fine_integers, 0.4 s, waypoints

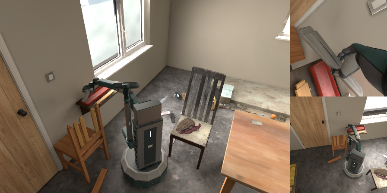R 531 436 947, 36 -3 -93, 44 89 14, 37, tips 16 21 124, 21 73 125, 5 73 125. Base. Camera -1232 518 2070, 74 -32 -58, -40 -91 -1
53129,43586,94742,6663,26952,859,3743,1597,2091,12429,2108,7323,12505,463,7346,12530,0,0,0

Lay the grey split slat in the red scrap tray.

66318,37805,86739,10987,27245,-668,2261,1940,6014,10992,2013,4689,11694,493,5923,12078,-3,1,-1
